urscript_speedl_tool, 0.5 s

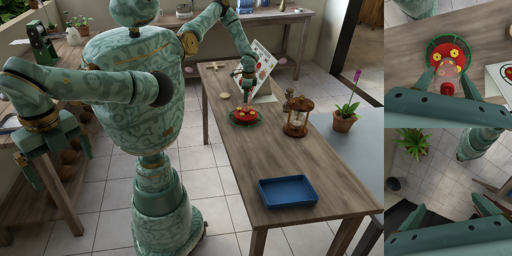R -306 399 421, 0 100 0, 65 0 76, 110. L 259 703 1236, 0 100 0, 32 0 95, 64. Base. Camera 845, -3 58 81, 100 5 0

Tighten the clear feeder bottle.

speedl(in_tool([0.000, 0.000, 0.000, 0.00, 0.00, 0.00]), a=5) # right
rq_move(0) # right
speedl(in_tool([-0.001, 0.000, -0.001, 0.00, 0.00, -0.94]), a=5) # left
rq_move(107) # left
set_base([0.000, 0.000, 0.000])
